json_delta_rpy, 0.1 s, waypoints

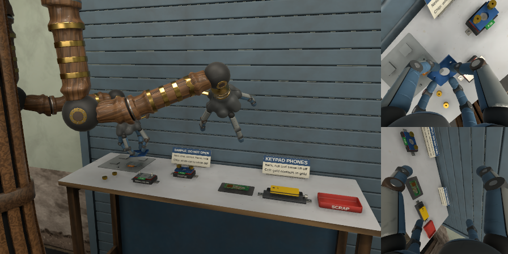R 609 -421 350, 73 34 -59, 64 -63 43, 195, tips 0 -110 179, 109 0 179, 0 109 179, -109 0 179. L 546 74 122, 31 -9 -95, 37 -91 21, 56, tips 0 31 176, 30 1 179, 0 -44 177, -28 1 179. Base. Camera -327 -1056 571, 73 65 -23, 66 -75 0

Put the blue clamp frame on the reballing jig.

{"right": {"position": {"x": 0.6, "y": 0.3, "z": -0.2}}, "left": {"position": {"x": -24.4, "y": -61.1, "z": -7.8}, "rotation": {"roll": 2.4, "pitch": 12.2, "yaw": -0.3}, "grip": 0.21, "thumb": {"thumb_x": 0.0, "thumb_y": -0.2, "thumb_z": -0.1}, "index": {"index_x": -12.2, "index_y": -1.2, "index_z": -5.3}, "middle": {"middle_x": -0.3, "middle_y": 5.7, "middle_z": -1.9}, "ring": {"ring_x": 13.6, "ring_y": -1.9, "ring_z": -6.7}}, "base": {"forward": 0.7, "left": 0.1, "turn_left": 0.0}}
